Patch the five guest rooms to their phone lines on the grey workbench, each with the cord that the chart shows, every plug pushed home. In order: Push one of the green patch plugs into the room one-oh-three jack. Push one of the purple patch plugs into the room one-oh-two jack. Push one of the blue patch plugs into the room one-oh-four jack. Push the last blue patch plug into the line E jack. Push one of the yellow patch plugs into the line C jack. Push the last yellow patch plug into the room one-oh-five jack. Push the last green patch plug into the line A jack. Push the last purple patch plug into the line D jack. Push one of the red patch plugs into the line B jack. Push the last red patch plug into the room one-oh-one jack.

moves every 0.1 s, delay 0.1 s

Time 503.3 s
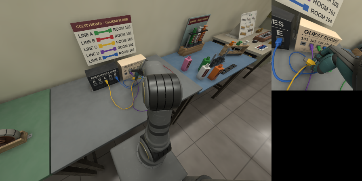C549 R502626389471595505517500599008t512526604i518548605m503545605e514551289

R525500521500527500500
R525500522500527500500
R525499522500526500500t502514496i498491497m501494497
R526499522500526500500t502513496i498492497m501495497
R525499522501526499500i499492497
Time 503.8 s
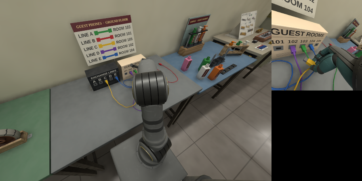C549 R512626397474595515550500587008t513526604i518549605m503545605e505553295

R524500522501527499500t501513496m501496498
R522501523501527499500
R519503526500526500500
R514505528500524500500
R506508530500521500500
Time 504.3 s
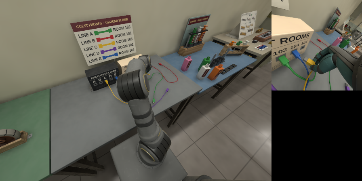C549 R521626405480596522575500566008t513526604i518548605m504545605e496559302

R498510528500516500500
R496509521501510500500t501514496
Rt501516495i499491496m500495498
R498502505501502500500t501514496i499492497m500496498
Rt501513496
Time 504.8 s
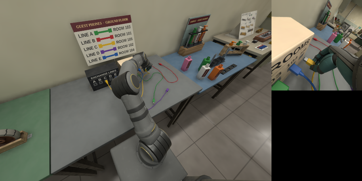C549 R522630415485595526587500549008t513526604i517549605m504545605e490570313

hold
hold
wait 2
R500501503
R499502505
R498502507
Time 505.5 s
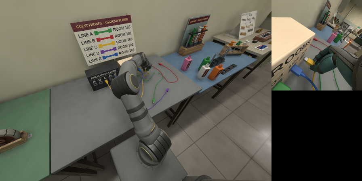C549 R521630416486595526587500549008t513526604i517549605m504546605e489570313

R498502506
R497501506
R497500506
hold
hold
